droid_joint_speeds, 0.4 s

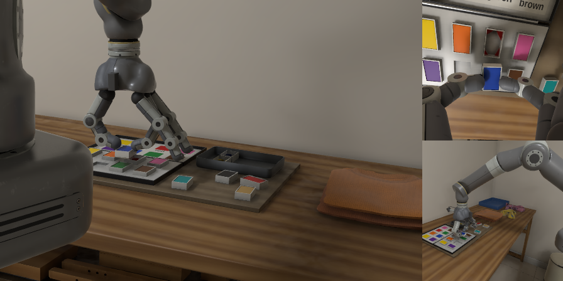R joints -49 55 -28 76 6 65 67, 630 336 57, 2 -5 -100, 39 -92 6, 20, tips 0 -24 158, 30 111 168, 0 20 160, -30 111 167. Torso joints 745. Camera -237 -502 374, 78 58 -24, 60 -80 6

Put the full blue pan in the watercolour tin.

[-0.15, 0.06, 0.00, -0.04, 0.09, 0.01, 0.31, 0.96, 0.000, 0.000, 0.000, 0.000, 0.000, 0.000, 0.000, 0.000, 0.000, 0.000, 0.000, 0.000, 0.000]
